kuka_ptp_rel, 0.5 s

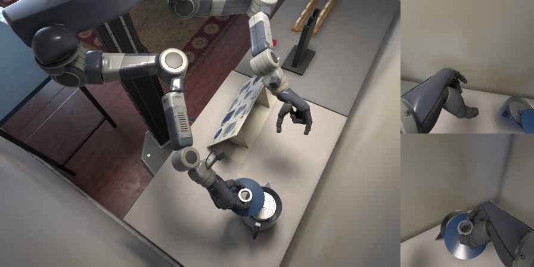R joints -55 73 104 79 -20 -43 -18, 646 -26 207, 30 61 -73, 90 -44 0, 23, tips 15 21 124, 15 73 125, 7 45 63, -10 42 56, -22 42 51. L joints 60 71 -91 101 30 -56 109, 605 226 282, 43 -47 -77, -74 -67 0, 47, tips 15 -4 125, 15 -89 126, 6 -43 74, -10 -41 66, -21 -39 59. Torso joints 653. Base. Camera 761 -195 1028, -42 22 -88, 63 77 -11

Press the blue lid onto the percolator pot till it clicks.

R: PTP_REL {A1 5.30, A2 3.31, A3 3.19, A4 -16.17, A5 -12.99, A6 15.70, A7 10.46}
R: GRIP(7.7)
L: PTP_REL {A1 0.09, A2 0.01, A3 0.00, A4 0.19, A5 -0.04, A6 -0.09, A7 0.05}
L: GRIP(46.6)
